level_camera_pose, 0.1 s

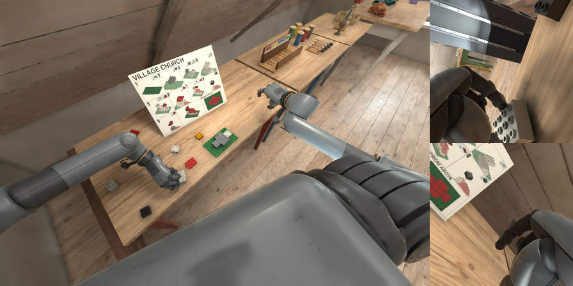R 240 464 538, 4 85 53, -52 -43 74, 36, tips 17 10 123, 27 82 125, 6 43 75, -13 40 67. L -157 575 193, 51 84 20, -50 10 86, 27, tips 12 -14 123, 26 -69 125, 6 -44 71, -13 -40 63. Camera 602, 0 84 54, 100 0 0
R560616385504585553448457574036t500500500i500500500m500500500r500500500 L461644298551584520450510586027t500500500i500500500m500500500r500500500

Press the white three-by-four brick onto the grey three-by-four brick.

R560616384504585553448457574036t499500500 L463638301548584525440510580011t509461489i497536484m500500498r500500498
